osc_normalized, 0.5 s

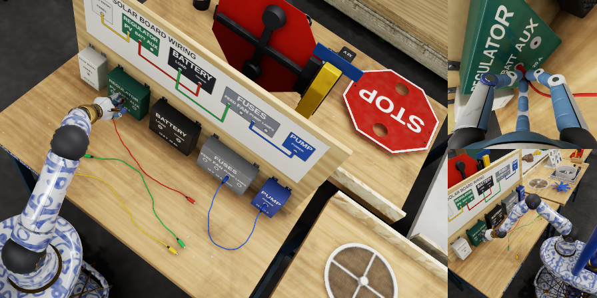R 685 215 88, 81 3 -58, -58 -4 -81, 7, tips 0 -8 144, 9 10 145, -11 9 146. Base. Camera -23 -411 1523, 49 12 -86, 55 -81 21

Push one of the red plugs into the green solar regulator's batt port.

[-0.090, 0.010, -0.019, 0.000, 0.000, 0.000, 1.00, 0.000, 0.000, 0.000, 0.002, 0.010, 0.005, 0.000, 0.006, 0.001, 0.005, 0.000, -0.003]
